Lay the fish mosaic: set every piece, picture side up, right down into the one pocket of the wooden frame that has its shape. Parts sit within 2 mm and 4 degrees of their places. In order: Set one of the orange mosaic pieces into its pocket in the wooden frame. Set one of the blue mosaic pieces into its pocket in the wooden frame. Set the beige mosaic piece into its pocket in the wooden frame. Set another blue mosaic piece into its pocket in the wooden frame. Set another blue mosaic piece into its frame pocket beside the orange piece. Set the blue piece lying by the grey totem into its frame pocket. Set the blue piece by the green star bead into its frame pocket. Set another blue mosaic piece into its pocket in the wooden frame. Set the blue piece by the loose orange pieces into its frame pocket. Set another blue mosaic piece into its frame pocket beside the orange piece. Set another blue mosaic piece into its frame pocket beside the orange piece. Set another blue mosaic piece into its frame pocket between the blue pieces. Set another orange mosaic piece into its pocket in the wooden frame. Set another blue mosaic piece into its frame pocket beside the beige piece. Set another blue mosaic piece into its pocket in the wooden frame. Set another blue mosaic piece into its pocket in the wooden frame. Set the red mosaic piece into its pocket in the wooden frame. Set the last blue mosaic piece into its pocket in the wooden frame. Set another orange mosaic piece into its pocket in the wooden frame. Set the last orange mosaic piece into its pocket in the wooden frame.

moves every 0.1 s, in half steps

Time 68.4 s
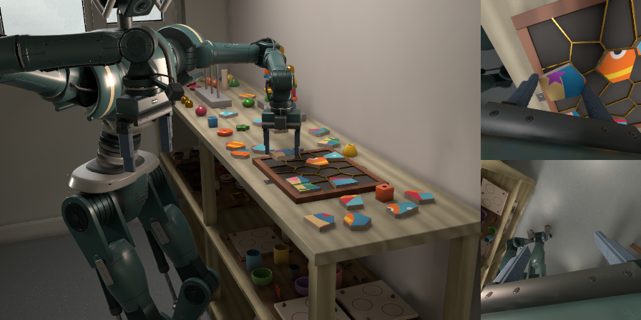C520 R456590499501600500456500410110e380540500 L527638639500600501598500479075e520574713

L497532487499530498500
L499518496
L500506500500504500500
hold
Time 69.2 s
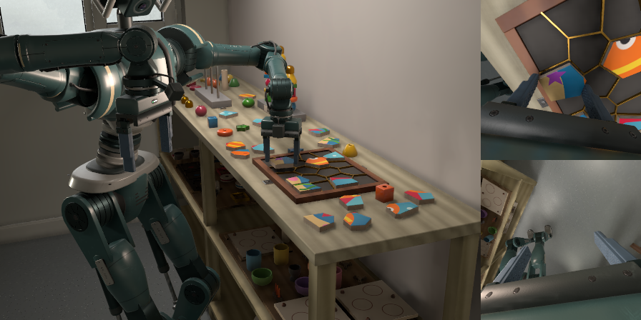C520 R456590499501600500456500410110e380540500 L527643638500600501596500470075e521576711

L500520500e502500499
L500518500
L500514500
hold
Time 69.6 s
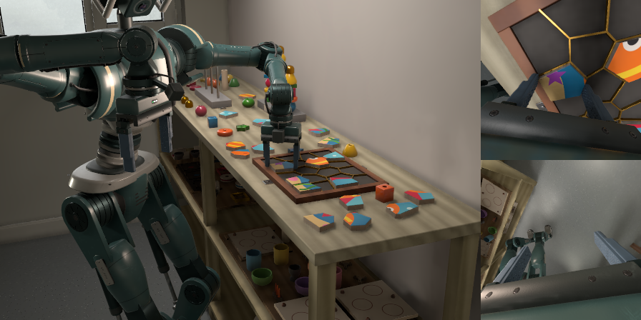C520 R456590499501600500456500410110e380540500 L527647638500600501596500470075e521576711

hold
L500500500
hold
L500500500500500500510
L500500500500500500508
hold
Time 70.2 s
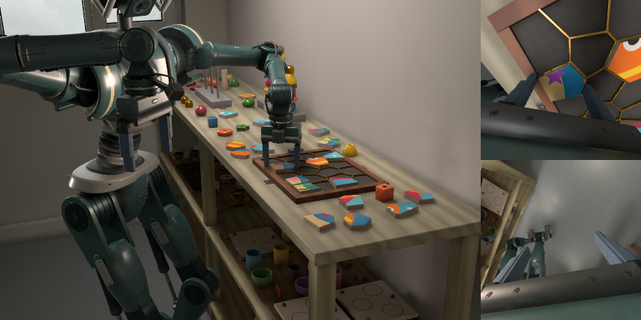C520 R456590499501600500456500410110e380540500 L527647638500600501595500470085e521577711

hold
hold
hold
hold
hold
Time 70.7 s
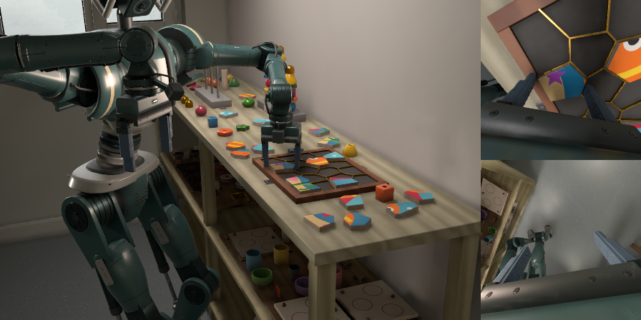C520 R456590499501600500456500410110e380540500 L527647638500600501596500470083e521577711

L500484500
L500464506
L496446527
L494442555
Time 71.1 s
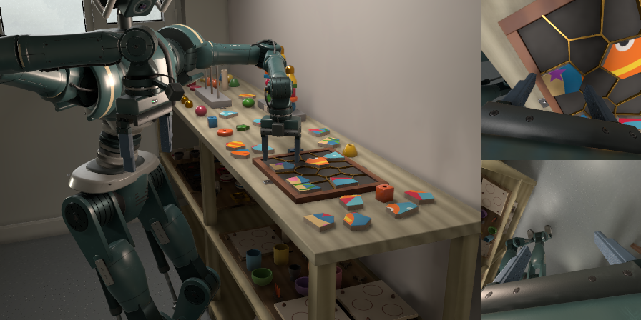C520 R456590499501600500456501410110e380540500 L527641640500600501596500470083e520574713

L493458590
L492480617500498500500
L489496632
L488500634
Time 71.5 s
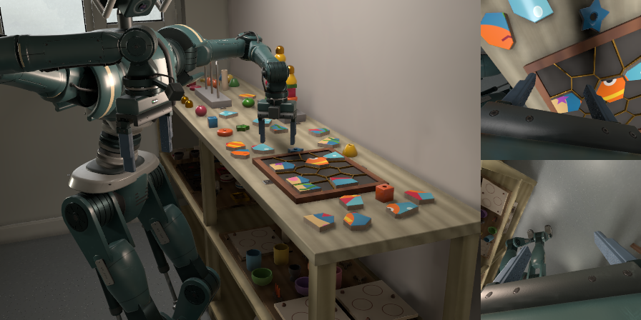C520 R456590499501600500456501410110e380540500 L525635662501600500596500471083e503569733

L489500632
L489500632501498502500
L490500634e375480548
L489500632500498500500
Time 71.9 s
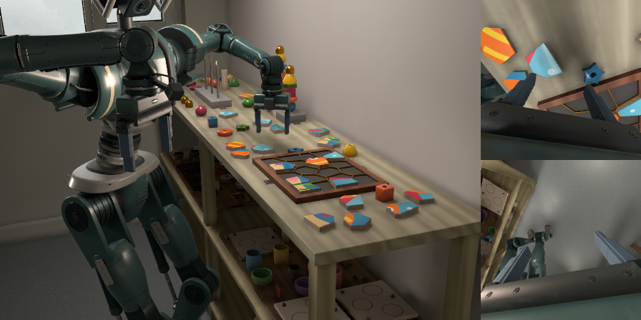C520 R456590499501600500456501410110e380540500 L523635690500600501596500472083e477564746

L489500632
L489500632
L489498632500498500500e416488503
L489500632e429494500
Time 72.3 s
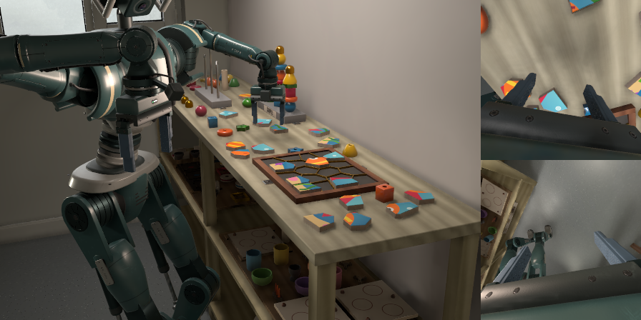C520 R456590499501600500456501410110e380540500 L521634718500600500596500473083e456560749

L489500632e448498497
L489500632e461496497
L489500632503498500500e472502498
L491500631e486506499
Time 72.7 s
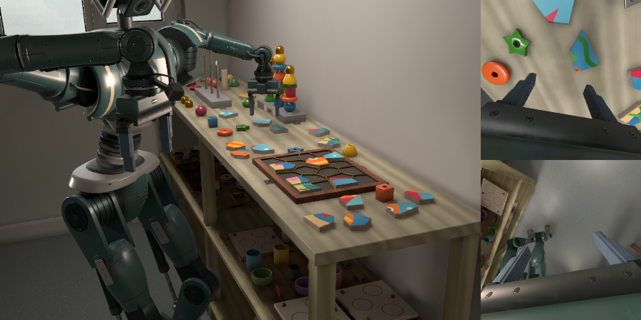C520 R456590499501600500456501410110e380540500 L518634745500600500597500474083e446560749

L490504624
L491512613
L493528587
L497542558
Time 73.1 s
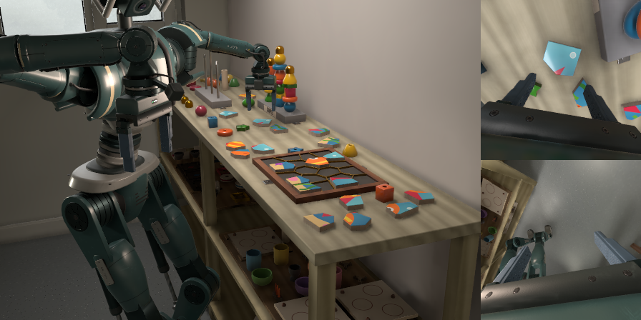C520 R455590499501600500456501410110e380540500 L516637768500600500597500475083e447562749

L499542530
L500532513
L501518502500498500500e503510500
hold
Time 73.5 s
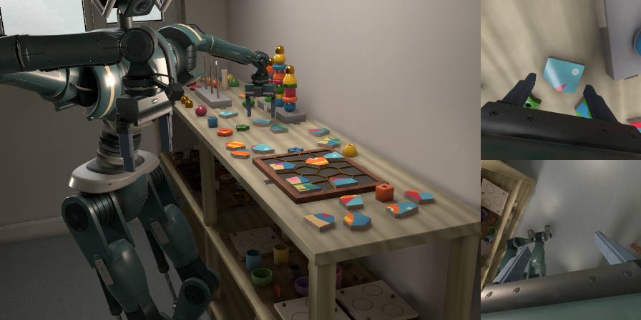C520 R456590499501600500456500410110e380540500 L516644773500600500597500475083e450564749

L500500500
hold
L500502500
L500506500
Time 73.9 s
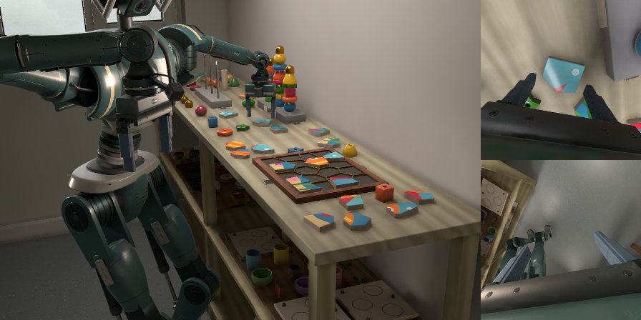C520 R456590499501600500456500410110e380540500 L516644773500600500597500475083e450564749

L500512500500502500500
L500520500
L500524500
L500520500
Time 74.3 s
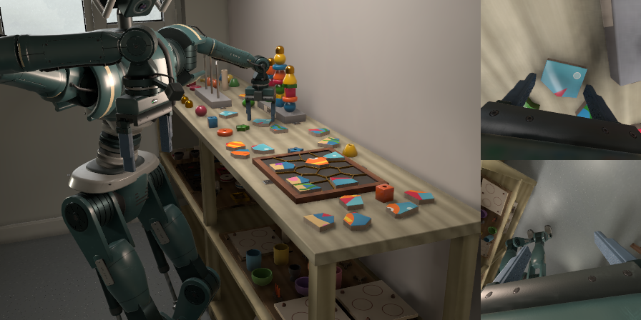C520 R456590499501600500456500410110e380540500 L516648773500600500597500474083e451565749

L500514500
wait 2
L500500500
hold
L500500500500500500483
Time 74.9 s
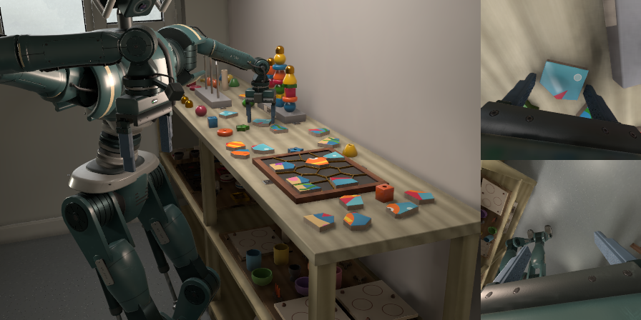C520 R456590499501600500456500410110e380540500 L516650773500600500597500474083e451565749

hold
hold
hold
hold
hold
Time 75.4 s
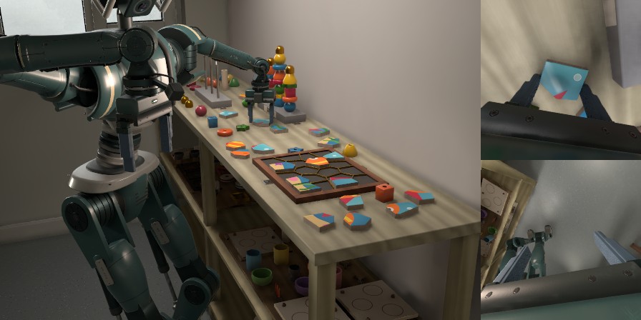C520 R456590499501600500456500410110e380540500 L516650773500600500597500474070e451565749

L500482500
L500462500500502500500
L504434492500508500500e483486499
L509416477500512500500e479482497
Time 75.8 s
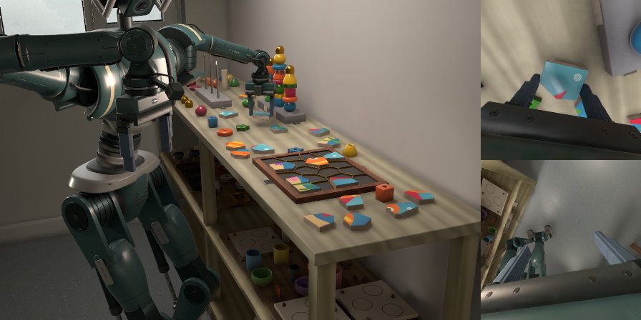C520 R456589499501600500456500410110e380540500 L517640771500600500596500471070e449563749

L523424441500516500500e487482498
L536446406500520500500e508490501
L548472386500520500500
L551492378498520501500
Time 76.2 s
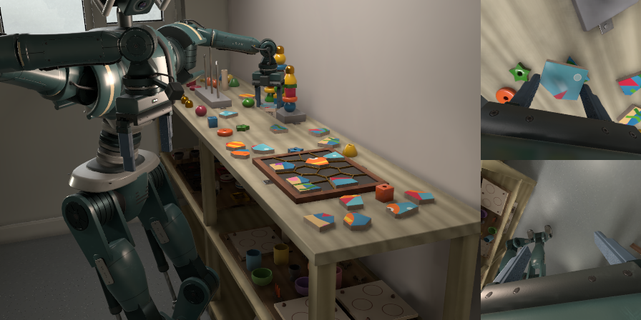C520 R456589499501600500456500410110e380539500 L524630752500600501591500459070e450561749

L551500375498520501500
L551500375499522498500e560510499
L551500375499522498500e570516496
L550500374500520500500e582516491
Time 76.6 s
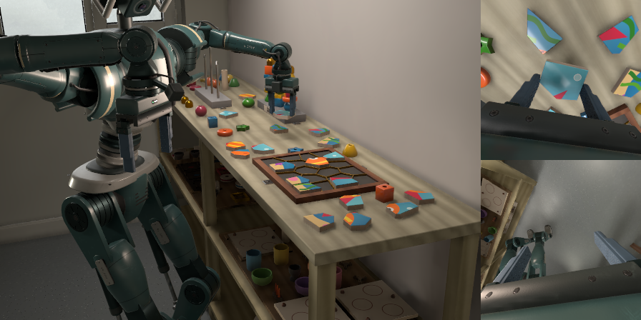C520 R455590499501600500456500410110e380540500 L535631726500600500583500445070e463562749

L551498375500520500500
L550500374499520498500
L550500376499520498500
L549500375500520500500
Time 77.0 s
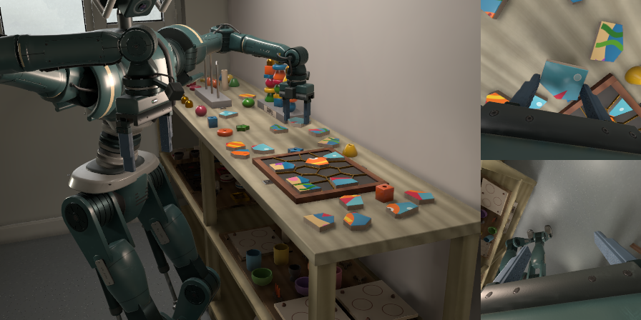C520 R456589499501600500456500410110e380540500 L546631700500600500575500433070e483565744

L551500375500520500500
L551500375500520500500
L551500375499520498500e600516429
L551498375499520498500e593510421
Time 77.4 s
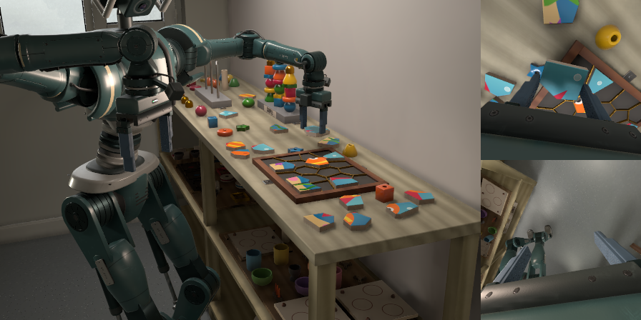C520 R456589499501600500456500410110e380540500 L556631674500600500564500423070e504569731

L551498375499520498500e588510409
L550498376500520500500e580510403
L549500375500520500500e571506398
L550498376499520498500
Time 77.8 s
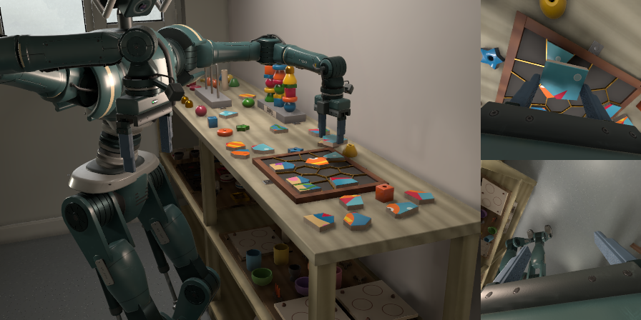C520 R456590499501600500456500410110e380540500 L567631648499600500553501415070e522571711

L551498375499520498500
L550500376499520498500
L547506382499520498500
L543514393499518498500
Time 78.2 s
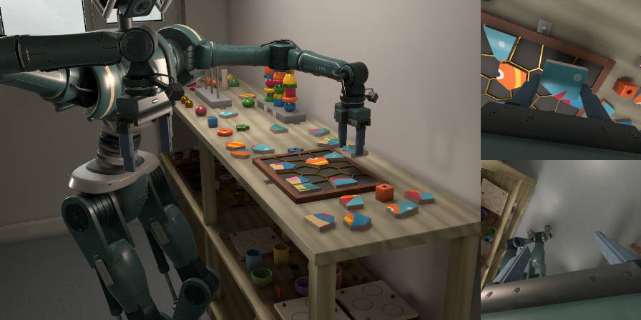C520 R456590499501600500456500410110e380540500 L577632623499600500540500408070e531572685

L534532419499516498500
L523548447500512497500
L513548476502508499500
L506536492500504500500
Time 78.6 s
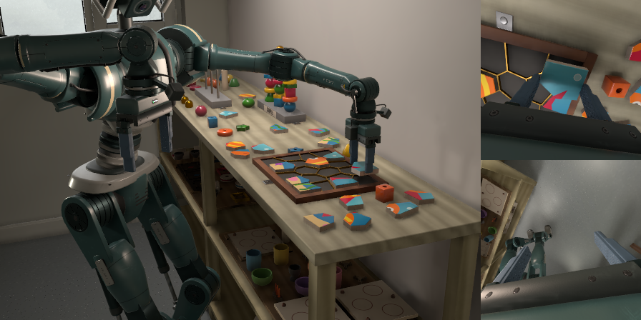C520 R456590499501600500456500410110e380540500 L581640613500600501533501405070e532576668

L503518500
hold
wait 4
L498498501
hold
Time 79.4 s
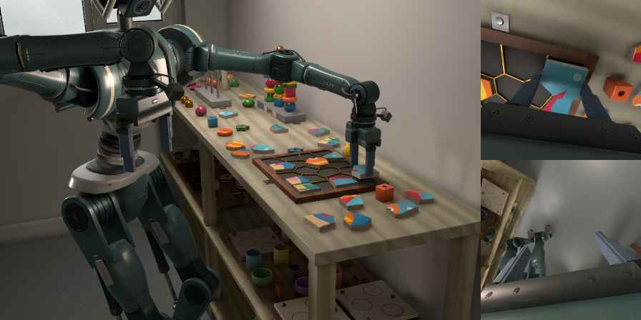C520 R456590499501600500456500410110e380540500 L581642613500600500532500405070e532577668

hold
hold
L500504500
L500512500
L500518500500502500500
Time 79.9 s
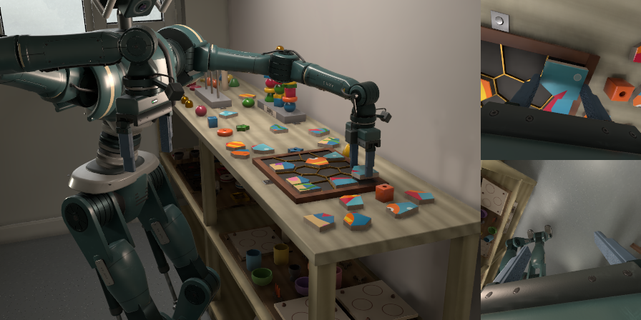C520 R456590499501600500456500410110e380540500 L581643613500600500533500405070e532578668

L500520500
L500518500
L500514500
hold
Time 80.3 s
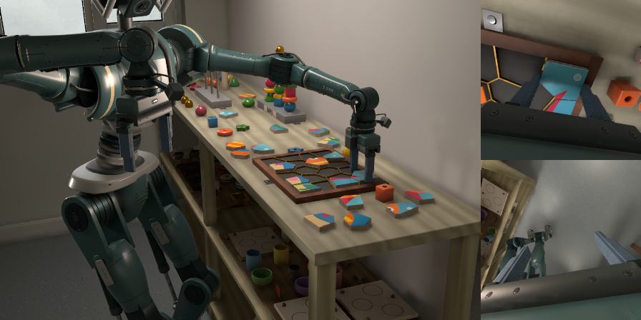C520 R456590499501600500456500410110e380540500 L581647613500600500532500405070e531579667

hold
hold
L500500500500500500510
L500500500500500500508
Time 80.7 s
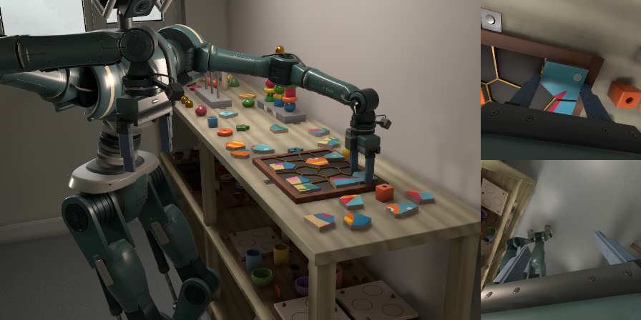C520 R456590499501600500456500410110e380540500 L581647613500600500532500405075e531580667

hold
hold
hold
hold
L498484501
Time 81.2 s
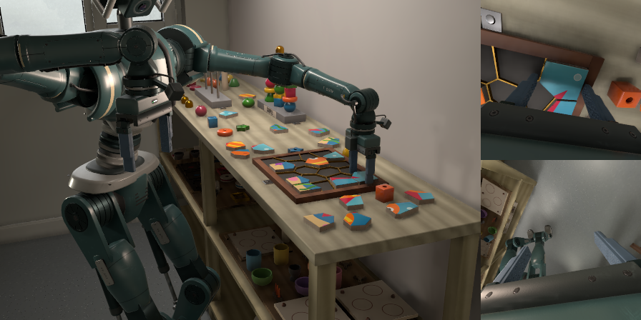C520 R456590499501600500456500410110e380540500 L581647613500600500532500405078e531580667

L500468506500498500500
L498452528500492500500
L496450554500486500500
L493464590500480500500
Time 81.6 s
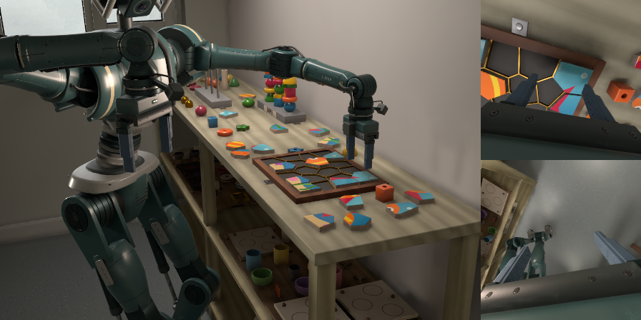C520 R456590499501600500456501410110e380540500 L580638620500600500538500408078e532576675

L491484613500478500500
L490496627500478500500
L488500628498478501500
L490502627500476503500
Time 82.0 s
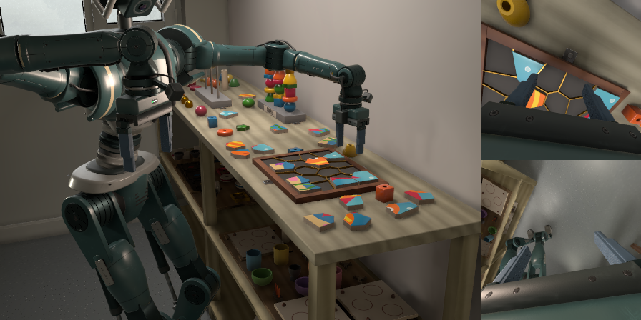C520 R456590499501600500456501410110e380540500 L578636647500600499553499415078e527574698

L490502627501476502500
L490502627501478502500
L490500627500478500500
L490500627500478500500
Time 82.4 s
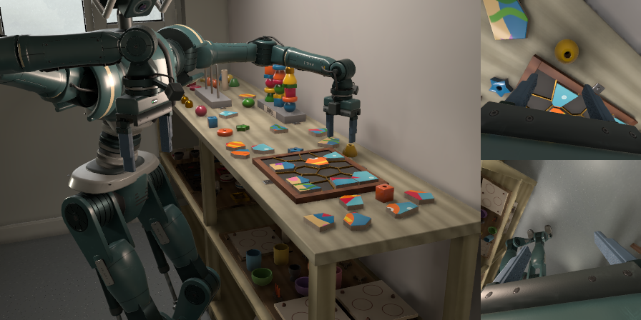C520 R456590499501600500456501410110e380540500 L576637673500600500566499425078e518573716

L488500625501478502500
L489502617501478502500
L491508607501480502500
L495522583500484500500
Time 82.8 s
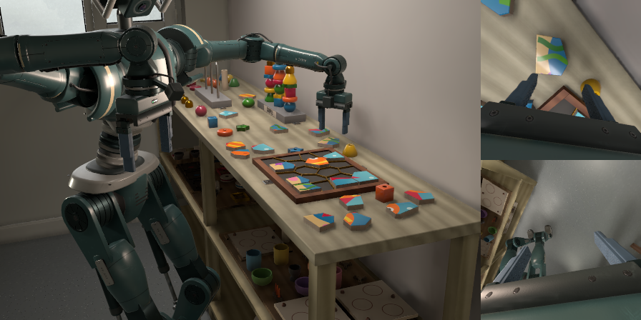C520 R455590499501600500456501410110e380540500 L574638697500600500577500436078e508571728

L495532559500486500500
L497534534
L499528514501494502500
L501518504
